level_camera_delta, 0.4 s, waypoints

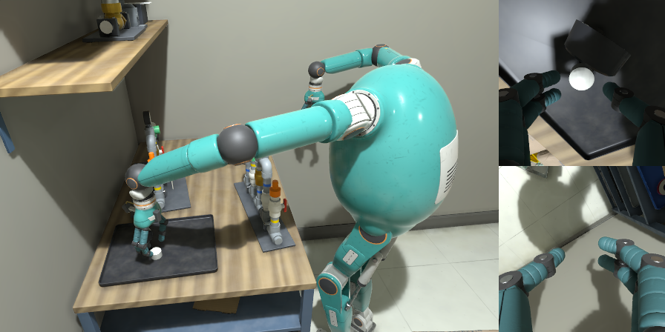R 277 601 1484, -1 100 0, -92 -1 39, 37, tips 0 -28 145, 12 26 146, -12 26 147. L -301 693 774, 0 100 1, 43 -1 90, 48, tips 0 33 145, 12 -32 147, -12 -32 147. Base. Camera 745, -1 49 87, 100 3 0

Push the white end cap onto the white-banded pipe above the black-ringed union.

R500500500500500500501t500500500i500500500m500501500 L500525500500500500499t500500499i500500500m500499500 B500500500
